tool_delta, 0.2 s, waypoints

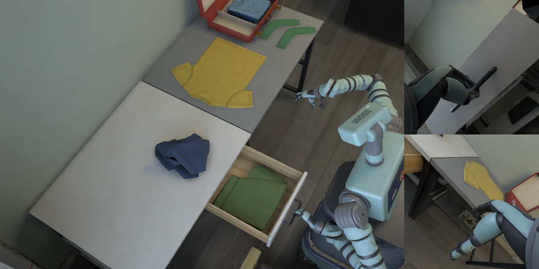R 416 1746 1212, 0 100 0, -85 0 53, 81, tips 13 -10 103, 18 89 104, 3 90 105. L 330 1927 701, -65 64 41, 55 77 -34, 0, tips 14 -36 103, 18 -43 104, 6 -40 104. Base. Camera 1955, -5 86 51, 100 6 0

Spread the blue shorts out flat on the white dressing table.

R499499500500500500500t500500500 L502506489500500500500t503473485i498520489m498508496 B500500500
